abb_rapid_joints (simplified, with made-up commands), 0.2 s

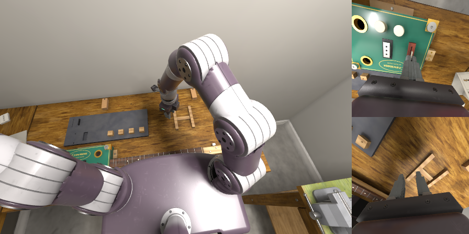R joints -25 23 34 96 0 28 152, 395 -30 108, 0 0 -100, 80 -60 0, 31. L joints 64 15 40 104 1 21 -65, 199 475 99, 0 -1 -100, 0 100 -1, 2. Torso joints 798. Base. Camera 5 -7 786, 47 -7 -88, -14 -99 0
T_ROB_R: MoveAbsJ [-25.2,23.2,33.5,95.6,0.0,27.8,152.4], v10, fine, tool0;
T_ROB_R: g_MoveTo 31.0;
T_ROB_L: MoveAbsJ [64.4,15.4,40.2,104.2,0.9,20.5,-65.0], v10, fine, tool0;
T_ROB_L: g_MoveTo 2.0;
Set_torso [798.2];
Set_base [0.0,0.0,0.0];

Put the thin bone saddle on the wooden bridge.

T_ROB_R: MoveAbsJ [-25.2,23.1,33.6,95.6,-0.1,27.8,152.4], v10, fine, tool0;
T_ROB_L: MoveAbsJ [64.8,16.4,41.0,104.0,0.2,19.1,-64.8], v50, fine, tool0;
T_ROB_L: g_MoveTo 0.3;
Set_base [0.0,0.1,0.0];
